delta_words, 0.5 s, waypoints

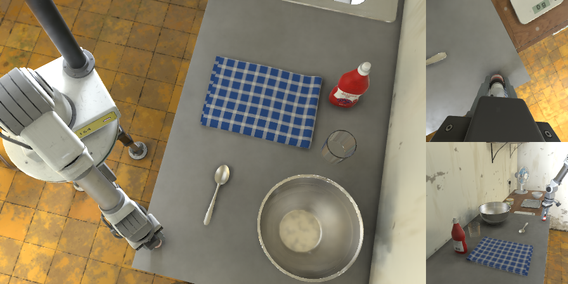R -148 1143 78, 12 98 -13, -75 0 -66, 28. Camera 1174, 0 96 30, 100 0 0

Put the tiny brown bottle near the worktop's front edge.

R down 2 ccw 1 open 34
